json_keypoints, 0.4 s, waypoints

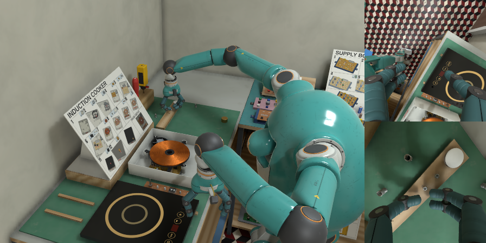R 515 -525 33, -3 -2 -100, -86 -51 4, 13, tips 0 -16 130, 12 15 131, -12 14 130. L 341 292 198, -1 0 -100, 98 18 -1, 78, tips 0 48 146, 12 -47 147, -12 -47 147. Base. Camera 366 1004 976, 5 -83 -55, -100 -7 1
{"right": {"points": [519.1, -522.2, 152.7, 529.4, -516.4, 32.1, 500.7, -533.4, 33.5], "thumb": [0.0, -15.8, 129.8], "index": [11.5, 15.0, 130.7], "middle": [-11.5, 14.3, 130.0]}, "left": {"points": [342.3, 292.5, 318.0, 388.9, 301.2, 197.3, 292.5, 283.3, 198.6], "thumb": [0.0, 48.4, 145.5], "index": [11.5, -46.9, 146.6], "middle": [-11.5, -46.6, 146.6]}, "base": [0.0, 0.0, 0.000]}

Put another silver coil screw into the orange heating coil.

{"right": {"points": [522.3, -529.8, 145.7, 532.4, -524.1, 25.2, 503.9, -541.0, 26.5], "thumb": [0.0, -15.7, 129.8], "index": [11.5, 15.4, 130.6], "middle": [-11.5, 13.9, 129.7]}, "left": {"points": [342.5, 292.3, 318.0, 388.9, 301.3, 197.3, 292.5, 283.1, 198.7], "thumb": [0.0, 48.8, 145.5], "index": [11.5, -47.3, 146.6], "middle": [-11.5, -47.8, 146.6]}}
